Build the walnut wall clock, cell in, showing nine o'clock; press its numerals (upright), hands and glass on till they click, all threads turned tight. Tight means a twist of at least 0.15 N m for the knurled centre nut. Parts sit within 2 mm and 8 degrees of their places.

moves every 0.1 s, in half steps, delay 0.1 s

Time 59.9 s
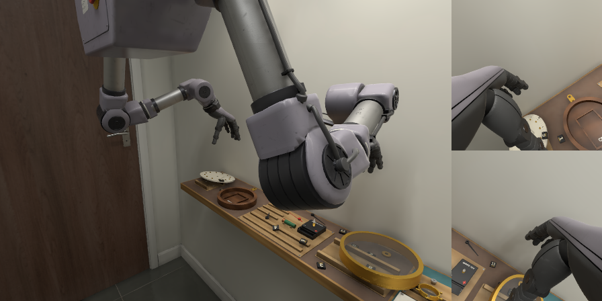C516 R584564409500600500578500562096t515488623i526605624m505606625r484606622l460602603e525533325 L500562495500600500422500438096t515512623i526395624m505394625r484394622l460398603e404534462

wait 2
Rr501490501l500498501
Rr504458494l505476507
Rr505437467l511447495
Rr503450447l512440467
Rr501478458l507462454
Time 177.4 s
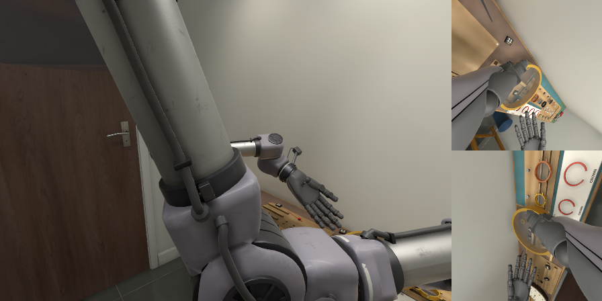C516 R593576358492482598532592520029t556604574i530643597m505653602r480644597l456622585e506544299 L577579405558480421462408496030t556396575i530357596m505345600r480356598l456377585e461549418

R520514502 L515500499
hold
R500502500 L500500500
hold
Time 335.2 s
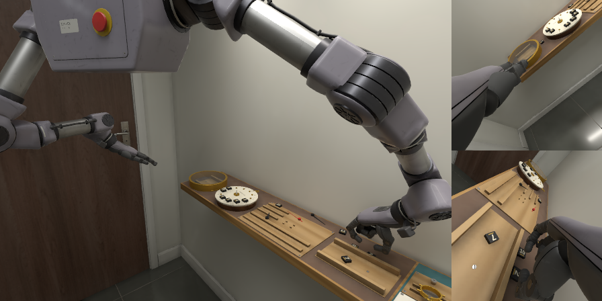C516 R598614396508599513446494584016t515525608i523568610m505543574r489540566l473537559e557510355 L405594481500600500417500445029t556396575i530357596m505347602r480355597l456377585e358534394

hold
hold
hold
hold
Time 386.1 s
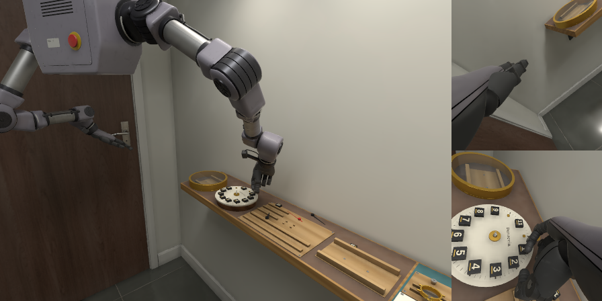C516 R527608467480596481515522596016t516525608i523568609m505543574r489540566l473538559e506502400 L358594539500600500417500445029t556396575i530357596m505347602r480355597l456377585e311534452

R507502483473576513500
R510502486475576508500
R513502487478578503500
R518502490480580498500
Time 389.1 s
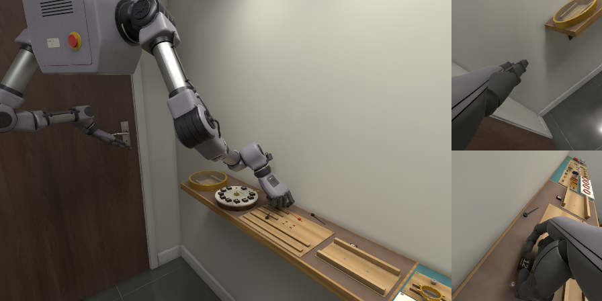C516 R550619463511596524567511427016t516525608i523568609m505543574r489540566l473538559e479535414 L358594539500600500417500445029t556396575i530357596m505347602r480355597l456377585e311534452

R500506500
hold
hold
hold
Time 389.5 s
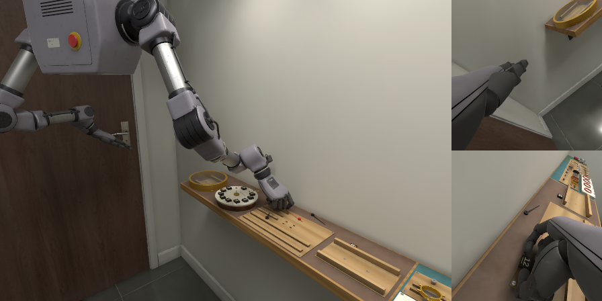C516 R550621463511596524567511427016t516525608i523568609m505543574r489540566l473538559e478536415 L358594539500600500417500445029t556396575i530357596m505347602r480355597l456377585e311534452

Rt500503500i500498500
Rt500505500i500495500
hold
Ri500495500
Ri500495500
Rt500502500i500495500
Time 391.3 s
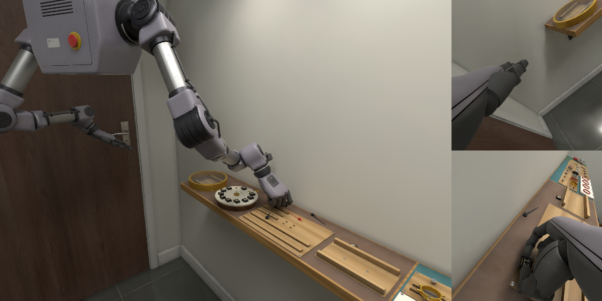C516 R549617463511596524567511427006t515530608i522559610m505544566r488542558l473539553e480533410 L358594539500600500417500445029t556396575i530357596m505347602r480355597l456377585e311534452

R444454533495460497500
R429468561493440498500
R429484572491428497500
R436494574491422497500
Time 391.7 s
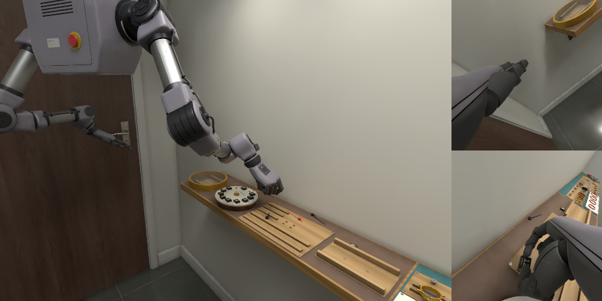C516 R539609469506597523583507445007t515530609i522559610m505545563r488542557l472540552e475532405 L358594539500600500417500445029t556396575i530357596m505347602r480355597l456377585e311534452

R443500571491422497500
R445500571491420497500
R445500571492422496500
R444502573493422498500
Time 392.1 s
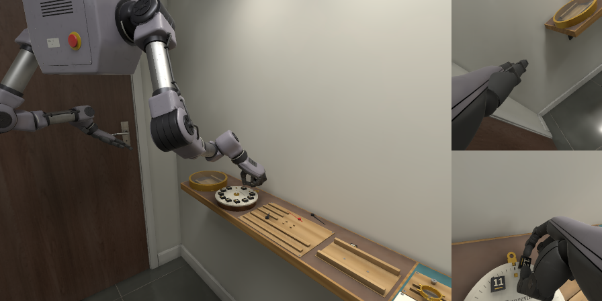C516 R526608483498599516600503498007t515530609i522559610m505545563r488542557l472540552e465536407 L358594539500600500417500445029t556396575i530357596m505347602r480355597l456377585e312534452

R445508577491424499500
R452520579493428498500
R469536573493440498500
R490548560496454499500
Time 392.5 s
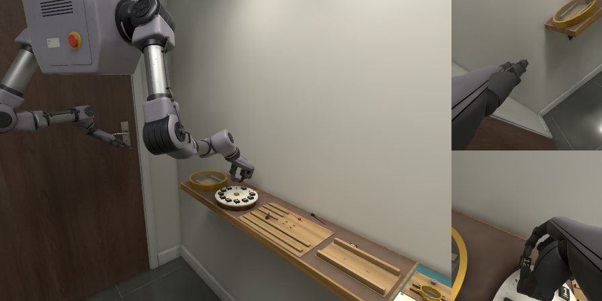C516 R514611500493600506584502554007t515530609i522559610m505545563r488542557l472540552e458542416 L358594539500600500417500445029t556396575i530357596m505347602r480355597l456377585e312534452

R505546541498472501500
R511534520
R508518504500498500500
R503506501
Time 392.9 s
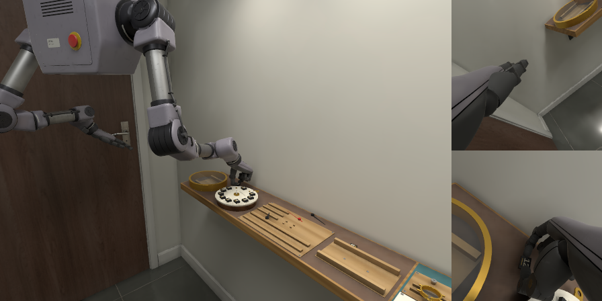C516 R514618507492600503574503568007t515530609i522559610m505545563r488542557l472540552e459545423 L358594539500600500417500445029t556396575i530357596m505347602r480355597l456377585e311534452

hold
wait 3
R500502500
R500506500
R500508500
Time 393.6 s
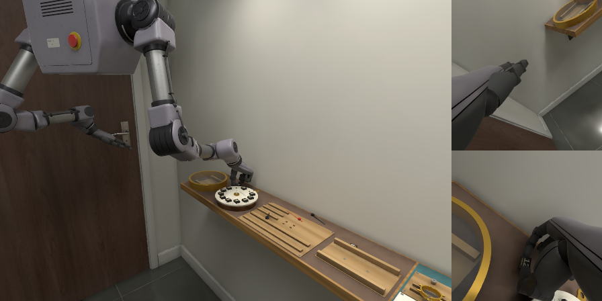C516 R514619508493600503573503568007t515530609i522559610m505545563r488542557l472540552e459545424 L358594539500600500417500445029t556396575i530357596m505347602r480355597l456377585e311534452

R500506500t502509496r500501499l500501499
R500506500
R500506500
R500500500
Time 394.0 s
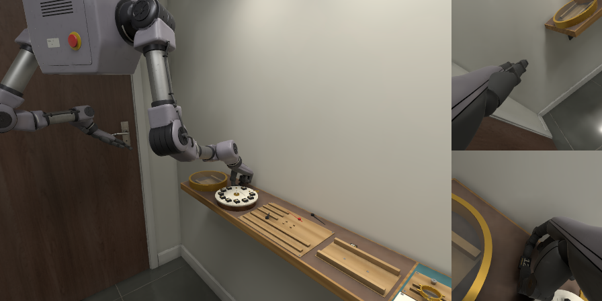C516 R514621508493600503573503568007t515530609i522559610m505545563r488543556l472541551e459545424 L358594539500600500417500445029t556396575i530357596m505347602r480355597l456377585e311534452

Rt502507497i499493497
hold
hold
hold
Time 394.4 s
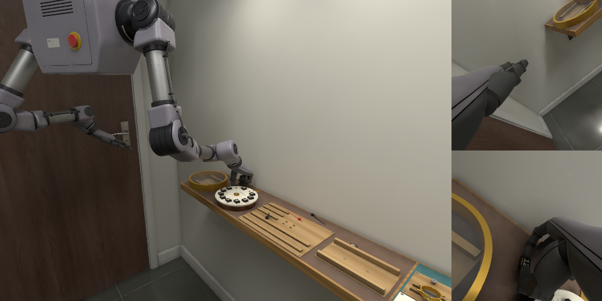C516 R514621508492600503573503568007t515530609i522559610m505545563r488543556l472541551e459545424 L358594539500600500417500445029t556396575i530357596m505347602r480355597l456377585e311534452

hold
hold
Rt501503499i500497499
Rt500499500i500500501
Ri500501500
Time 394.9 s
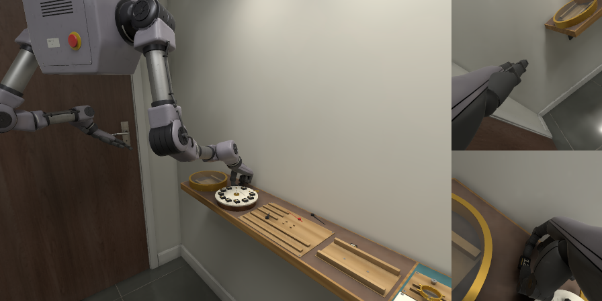C516 R514621508493600503573503568007t515530609i522559610m505545563r488543556l472541551e459545424 L358594539500600500417500445029t556396575i530357596m505347602r480355597l456377585e311534452

hold
Rt500498500i500503499m500500501r500499501l500499501
Rt500495500i501506500m500499505r500498505l500499504
Rt500495500i501507500m500500506r500497506l501497505
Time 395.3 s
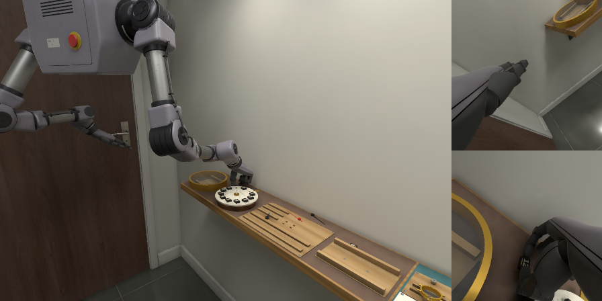C516 R514621508493600503573503568011t515528609i522562610m505544565r488542557l472540552e459545424 L358594539500600500417500445029t556396575i530357596m505347602r480355597l456377585e311534452

Rt500497500m500500506r500498507l501498506
Rm500500506r500499505
Rr500500504l500500503
R500498500l500500502
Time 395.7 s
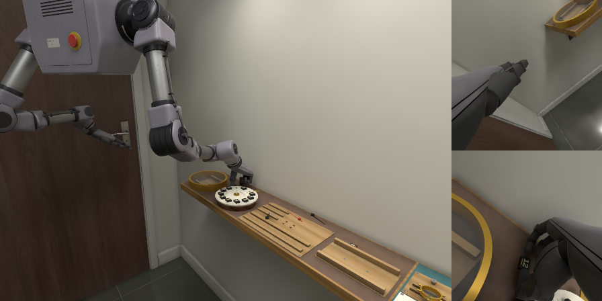C516 R514621508493600503573503568016t515525609i523567610m505544572r489540564l473538558e459545424 L358594539500600500417500445029t556396575i530357596m505347602r480355597l456377585e311534452

R500494500m500500501
R500484500
R500472500
R500474500
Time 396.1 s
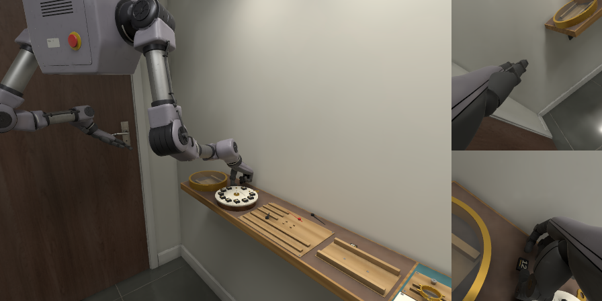C516 R514617508493600503574503568016t515525609i523567610m505544574r489540566l473538559e460544423 L358594539500600500417500445029t556396575i530357596m505347602r480355597l456377585e311534452

Rt500501500
hold
R500500500
hold
R500500500497508499500t500499500
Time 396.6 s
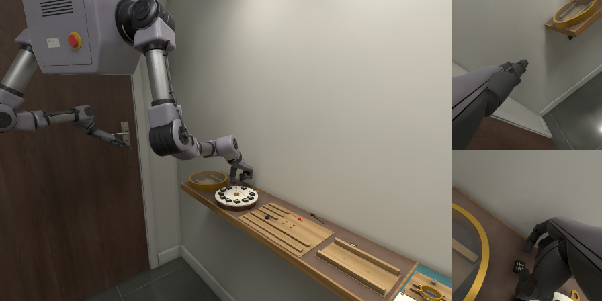C516 R514616508493600503574503568015t515525609i523567610m505544574r489540566l473538559e460544422 L358594539500600500417500445029t556396575i530357596m505347602r480355597l456377585e311534452

R497500499497522497500
R496502499494538496500
R497504499490554495500
R498502501487568492500
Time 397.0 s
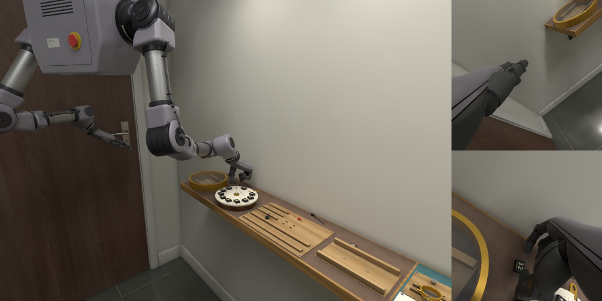C516 R514616507495600502583504556016t515525609i523567610m505544574r489540566l473538559e456546425 L358594539500600500417500445029t556396575i530357596m505347602r480355597l456377585e311534452

R496502501486574490500
R496502499486576490500
R497502499487578492500
R500502500489572491500
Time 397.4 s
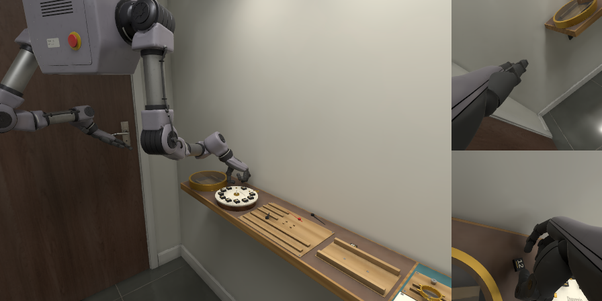C516 R514617507499600494600501508016t515525609i523567610m505544574r489540566l473538559e448549439 L358594539500600500417500445029t556396575i530357596m505347602r480355597l456377585e312534452

R500502500489564491500
R498502501490552495500
R500500500492536496500
R499500498495522497500
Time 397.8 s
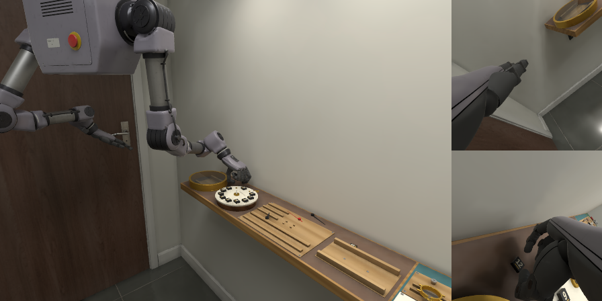C516 R514617506500599487592494460016t515525609i523567610m505544574r489540566l473538559e449550456 L358594539500600500417500445029t556396575i530357596m505347602r480355597l456377585e311533452

hold
hold
hold
hold
R501502502
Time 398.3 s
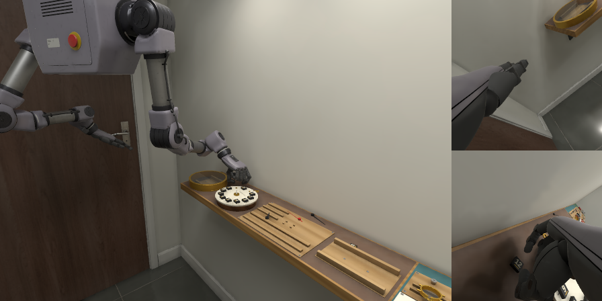C516 R513617506500599485589493454016t515525609i523567610m505544574r489540566l473538559e450549457 L358594539500600500417500445029t556396575i530357596m505347602r480355597l456377585e311534452

R503504501
R502506499
R502510499
R500512500
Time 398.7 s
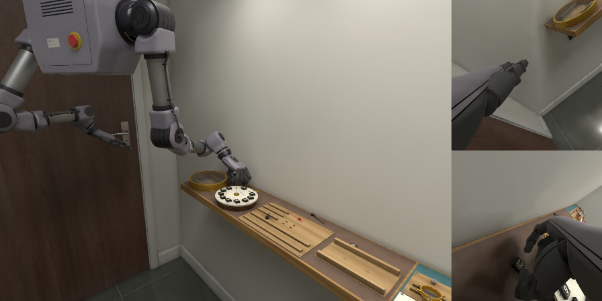C516 R514618506500599485589493454016t515525609i523567610m505544574r489540566l473538559e450549458 L358594539500600500417500445029t556396575i530357596m505347602r480355597l456377585e311534452

R500512500
R500512500
R500512500
R500508500
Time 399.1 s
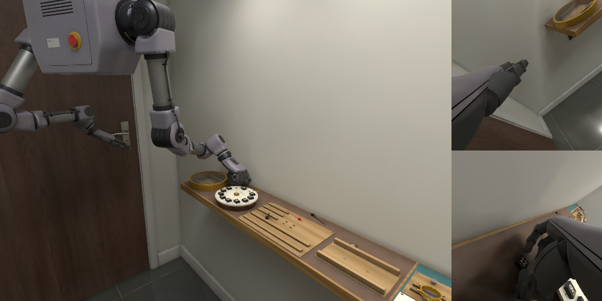C516 R514621506500599485589493454016t515525609i523567610m505544574r489540566l473538559e450549458 L358594539500600500417500445029t556396575i530357596m505347602r480355597l456377585e311534452

R500506500
hold
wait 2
Rt500504500i499496500
Rt500505500i499494500
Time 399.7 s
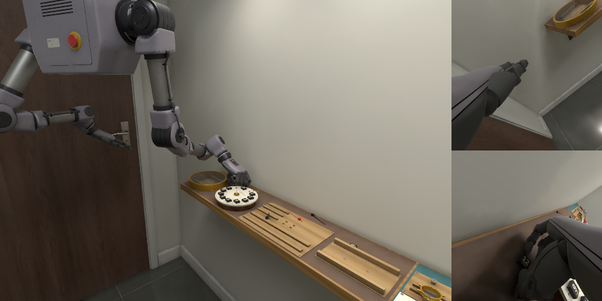C516 R514622506500599485589493454016t515525608i523567610m505544574r489540566l473538559e451549459 L358594539500600500417500445029t556396575i530357596m505347602r480355597l456377585e311534452

Rt500505500
Ri499494499
Ri499494499
Rt500498499i500499499
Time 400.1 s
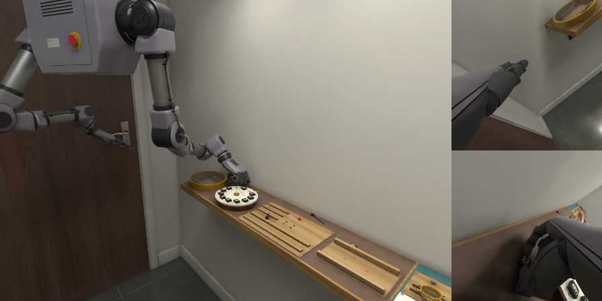C516 R514622506500599485589493454008t515530609i522561610m505544574r489540566l473538559e451549459 L358594539500600500417500445029t556396575i530357596m505347602r480355597l456377585e311534452

Rt501501498i500498498m500500499r500500499l500500499
Rt502505497i500496497m500500497r500500497l500500497
Rt501507498i499495498
Rm500500497r500500497
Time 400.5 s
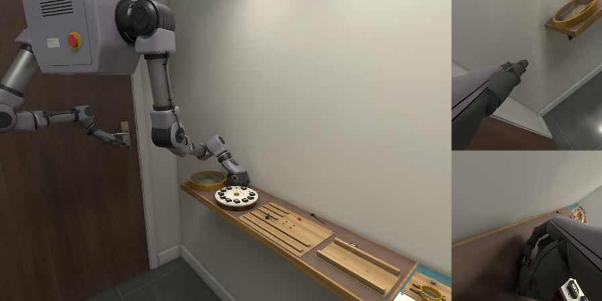C516 R514622506500599485589493454006t516530607i522558608m505544572r489540564l473538557e451549459 L358594539500600500417500445029t556396575i530357596m505347602r480355597l456377585e311534452

Rt501507498i500494498m500500497r500500497l500500498
Rt501507498i499493498m500500497l500500498
Rm500500497r500500497l500500498
R500496500m500500497l500501498
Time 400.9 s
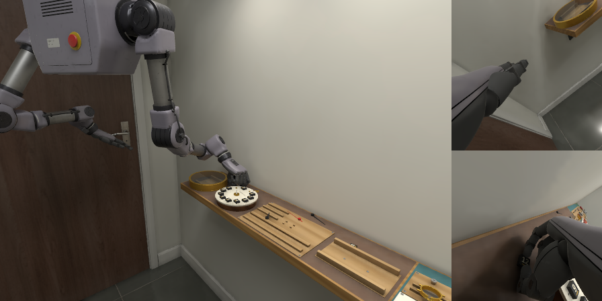C516 R514621506500599485589493454005t515531608i522558609m505544568r489540561l473538555e451549459 L358594539500600500417500445029t556396575i530357596m505347602r480355597l456377585e311533452

R498486501m500500497r500501497l500501498
R496472493500498500500
R488456483500494500500t502509497i499492496m500500497r500501498l500501498
R489452466501478502500
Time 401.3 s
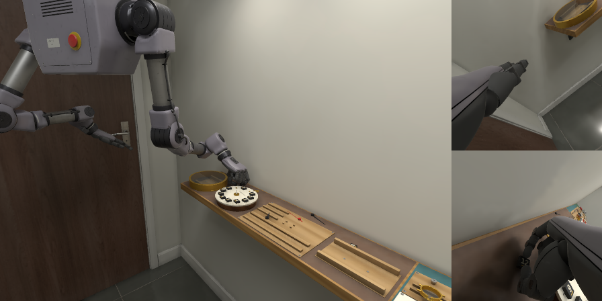C516 R513617505501599485589493455005t515531608i522558610m505544565r488541557l473539553e449550455 L358594539500600500417500445029t556396575i530357596m505347602r480355597l456377585e311534452

R503456446501454502500
R522468434500434500500m500501499r500501499l500501499
R535482434500424500500
R540494441502426499500
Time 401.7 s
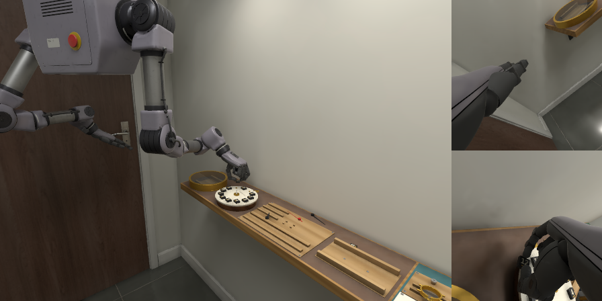C516 R515609494505599486599494489005t515531608i522558610m505545562r488542556l472540551e448548430 L358594539500600500417500445029t556396575i530357596m505347602r480355597l456377585e311534452

R541500445502434499500
R534508451502450499500
R526516464500468500500
R516518478500484500500
